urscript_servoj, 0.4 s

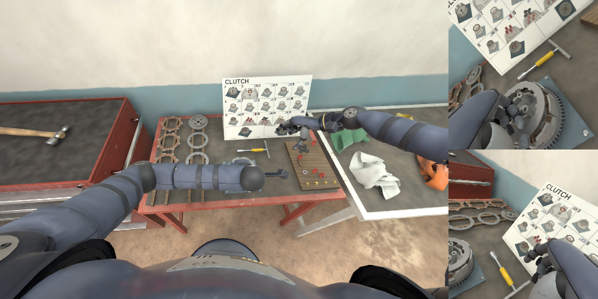R joints 81 58 -102 88 131 -35 -36, 555 -210 968, -14 34 -93, 72 68 14, 54, tips 15 0 124, 15 94 125, 6 44 74, -10 40 66, -21 39 60. L joints 46 9 -85 105 13 -103 94, 411 -48 876, -6 0 -100, -98 -17 5, 2, tips 17 -34 106, 19 -58 109, 7 -43 70, -10 -41 62, -22 -39 56. Torso joints 774. Base. Camera 123 5 1475, 58 5 -82, 8 -100 0
servoj([1.4066, 1.0043, -1.7833, 1.5390, 2.2807, -0.6087, -0.6332]) # right
rq_move(111) # right
set_thumb([0.015, 0.000, 0.124]) # right
set_index([0.015, 0.094, 0.125]) # right
set_middle([0.006, 0.044, 0.074]) # right
set_ring([-0.010, 0.040, 0.066]) # right
set_little([-0.021, 0.039, 0.060]) # right
servoj([0.8049, 0.1571, -1.4828, 1.8380, 0.2304, -1.8057, 1.6484]) # left
rq_move(250) # left
set_thumb([0.017, -0.034, 0.106]) # left
set_index([0.019, -0.058, 0.109]) # left
set_middle([0.007, -0.043, 0.070]) # left
set_ring([-0.010, -0.041, 0.062]) # left
set_little([-0.022, -0.039, 0.056]) # left
set_torso([0.774])
set_base([0.000, 0.000, 0.0000])

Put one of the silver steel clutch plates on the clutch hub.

servoj([1.4059, 1.0041, -1.7826, 1.5379, 2.2817, -0.6092, -0.6346]) # right
rq_move(112) # right
set_middle([0.006, 0.043, 0.074]) # right
servoj([0.7933, 0.1601, -1.4928, 1.8206, 0.2153, -1.7833, 1.6515]) # left
rq_move(255) # left
set_thumb([0.019, -0.035, 0.105]) # left
set_index([0.018, -0.053, 0.106]) # left
set_little([-0.021, -0.039, 0.056]) # left
set_base([0.000, 0.000, -0.0003])
